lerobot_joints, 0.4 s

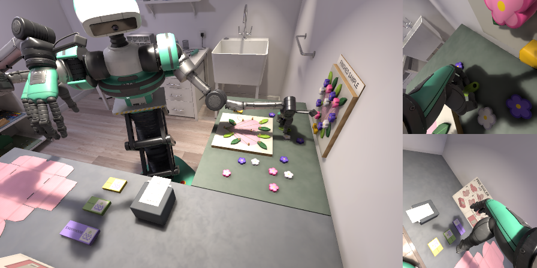R joints 109 40 -72 107 -106 98 -117, 487 -97 390, 0 0 -100, 100 0 0, 96, tips 15 -12 123, 21 106 124, 4 106 125, -13 107 122, -28 104 102. L joints 43 30 62 52 -51 -89 78, 276 746 -2, 8 -6 -100, 81 -58 10, 12, tips 17 -27 107, 18 -65 108, 7 -44 69, -10 -40 62, -21 -40 55. Torso joints 283. Base. Camera 961 198 667, -75 10 -65, 19 98 -7
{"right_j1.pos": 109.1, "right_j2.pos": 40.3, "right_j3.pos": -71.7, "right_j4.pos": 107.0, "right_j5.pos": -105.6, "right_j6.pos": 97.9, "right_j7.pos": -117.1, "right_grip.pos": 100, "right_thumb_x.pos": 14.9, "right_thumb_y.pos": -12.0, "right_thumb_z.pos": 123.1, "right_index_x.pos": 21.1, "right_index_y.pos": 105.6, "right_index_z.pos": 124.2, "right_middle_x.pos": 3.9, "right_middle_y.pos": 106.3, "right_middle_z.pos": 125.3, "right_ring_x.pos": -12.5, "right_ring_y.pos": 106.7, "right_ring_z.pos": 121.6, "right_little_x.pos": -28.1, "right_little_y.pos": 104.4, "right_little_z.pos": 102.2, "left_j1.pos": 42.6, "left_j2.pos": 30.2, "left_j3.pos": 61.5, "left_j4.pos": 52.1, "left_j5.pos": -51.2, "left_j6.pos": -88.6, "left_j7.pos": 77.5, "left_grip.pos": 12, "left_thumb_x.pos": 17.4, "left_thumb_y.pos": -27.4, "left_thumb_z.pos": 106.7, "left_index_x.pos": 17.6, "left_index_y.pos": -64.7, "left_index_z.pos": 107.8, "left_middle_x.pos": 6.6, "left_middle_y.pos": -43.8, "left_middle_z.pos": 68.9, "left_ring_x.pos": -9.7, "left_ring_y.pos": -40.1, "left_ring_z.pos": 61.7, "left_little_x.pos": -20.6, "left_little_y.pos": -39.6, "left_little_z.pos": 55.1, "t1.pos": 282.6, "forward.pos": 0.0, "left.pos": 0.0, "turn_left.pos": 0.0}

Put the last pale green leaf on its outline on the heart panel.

{"right_j1.pos": 109.1, "right_j2.pos": 40.4, "right_j3.pos": -71.7, "right_j4.pos": 107.1, "right_j5.pos": -105.5, "right_j6.pos": 97.9, "right_j7.pos": -117.1, "right_grip.pos": 100, "right_thumb_x.pos": 14.9, "right_thumb_y.pos": -12.0, "right_thumb_z.pos": 123.1, "right_index_x.pos": 21.1, "right_index_y.pos": 105.6, "right_index_z.pos": 124.3, "right_middle_x.pos": 3.9, "right_middle_y.pos": 106.3, "right_middle_z.pos": 125.3, "right_ring_x.pos": -12.6, "right_ring_y.pos": 106.7, "right_ring_z.pos": 121.6, "right_little_x.pos": -28.2, "right_little_y.pos": 104.3, "right_little_z.pos": 102.2, "left_j1.pos": 35.1, "left_j2.pos": 20.0, "left_j3.pos": 63.3, "left_j4.pos": 76.5, "left_j5.pos": -48.0, "left_j6.pos": -93.5, "left_j7.pos": 62.2, "left_grip.pos": 0, "left_thumb_x.pos": 17.3, "left_thumb_y.pos": -32.2, "left_thumb_z.pos": 105.0, "left_index_x.pos": 18.7, "left_index_y.pos": -57.9, "left_index_z.pos": 105.3, "left_middle_x.pos": 6.6, "left_middle_y.pos": -43.9, "left_middle_z.pos": 64.1, "left_ring_x.pos": -9.6, "left_ring_y.pos": -41.1, "left_ring_z.pos": 57.2, "left_little_x.pos": -20.6, "left_little_y.pos": -39.6, "left_little_z.pos": 53.1, "t1.pos": 282.6, "forward.pos": 0.0, "left.pos": -0.1, "turn_left.pos": 0.0}
